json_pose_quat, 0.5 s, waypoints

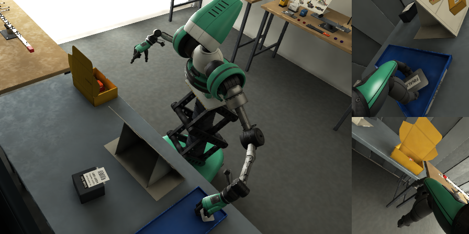R 253 -454 874, 19 4 -98, 97 17 20, 72, tips 15 -12 123, 15 105 123, 6 43 74, -10 41 66, -21 39 59. L 364 650 822, 1 2 -100, -96 27 0, 49, tips 15 -14 124, 23 -78 125, 6 -78 125, -10 -42 56, -22 -42 51. Base. Camera 922 1122 2059, -39 -60 -70, -89 44 12
{"right": {"position": [0.253, -0.454, 0.874], "rotation": [0.062, 0.641, 0.761, 0.076], "gripper": 0.072, "thumb": [0.015, -0.012, 0.123], "index": [0.015, 0.105, 0.123], "middle": [0.006, 0.043, 0.074], "ring": [-0.010, 0.041, 0.066], "little": [-0.021, 0.039, 0.059]}, "left": {"position": [0.364, 0.650, 0.822], "rotation": [0.010, -0.603, 0.798, 0.006], "gripper": 0.049, "thumb": [0.015, -0.014, 0.124], "index": [0.023, -0.078, 0.125], "middle": [0.006, -0.078, 0.125], "ring": [-0.010, -0.042, 0.056], "little": [-0.022, -0.042, 0.051]}, "base": [0.000, 0.000, 0.000]}

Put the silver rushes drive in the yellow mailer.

{"right": {"little": [-0.021, 0.039, 0.060]}, "left": {"position": [0.351, 0.632, 0.908], "rotation": [0.011, -0.518, 0.855, 0.004], "gripper": 0.035, "thumb": [0.019, -0.057, 0.110], "index": [0.021, -0.056, 0.120], "middle": [0.005, -0.056, 0.118], "ring": [-0.010, -0.043, 0.056], "little": [-0.021, -0.041, 0.051]}}
